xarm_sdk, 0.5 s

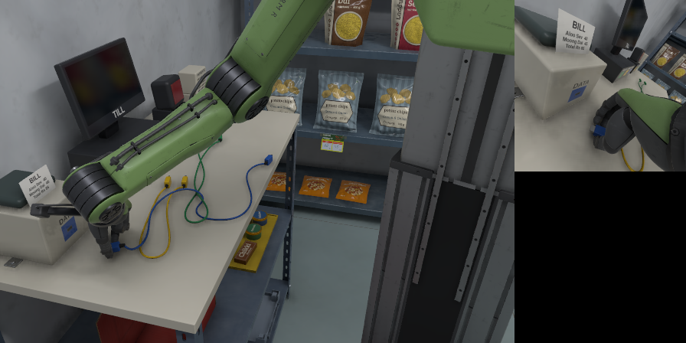R 301 -518 15, 2 -11 -99, -75 -66 5, 20, tips 11 30 124, 25 65 126, 7 66 125, -10 43 56. Base. Camera 660 91 539, -70 -51 -49, -59 81 0
arm.set_servo_cartesian([300.8, -518.2, 15.4, 176.8, -5.5, -48.0])
arm.set_gripper_position(178)
arm.move_thumb(10.5, 30.0, 123.5)
arm.move_index(25.5, 64.7, 125.5)
arm.move_middle(6.8, 65.5, 125.2)
arm.move_ring(-9.8, 42.8, 55.8)
base.move(0.0, 0.0, 0.0)

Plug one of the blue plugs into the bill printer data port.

arm.set_servo_cartesian([297.9, -514.6, 15.1, 177.7, -6.6, -44.9])
arm.set_gripper_position(179)
arm.move_thumb(11.5, 29.3, 123.6)
arm.move_index(25.4, 64.7, 125.5)
arm.move_middle(6.8, 65.3, 125.2)
arm.move_ring(-9.8, 41.3, 58.8)
